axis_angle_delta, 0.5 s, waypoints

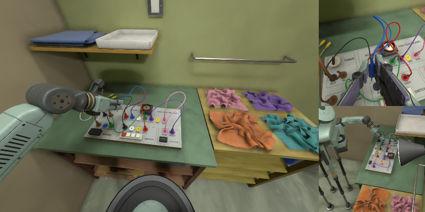R 637 112 176, 61 -40 -69, -55 -84 0, 13. Base. Camera 237 -15 513, 72 -13 -69, -18 -98 0

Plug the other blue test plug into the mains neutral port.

position: -3.2 10.5 -5.9; rotation: -0.43 -0.64 0.64 6.4; gripper: 1.1
base: 0.0 0.0 0.0
